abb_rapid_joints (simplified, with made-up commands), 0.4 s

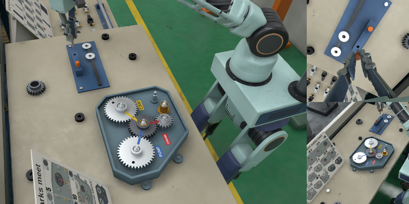R joints 18 60 -43 60 38 73 -12, 534 -396 132, -1 0 -100, 70 72 -1, 13. Torso joints 405. Base. Camera 605 551 828, -27 -60 -75, -94 34 7
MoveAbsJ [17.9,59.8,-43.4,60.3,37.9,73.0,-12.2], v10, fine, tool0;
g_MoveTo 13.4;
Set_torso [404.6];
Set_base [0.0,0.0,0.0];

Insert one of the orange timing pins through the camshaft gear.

MoveAbsJ [17.7,59.3,-43.5,60.5,37.7,73.3,-12.2], v10, fine, tool0;
g_MoveTo 0.0;
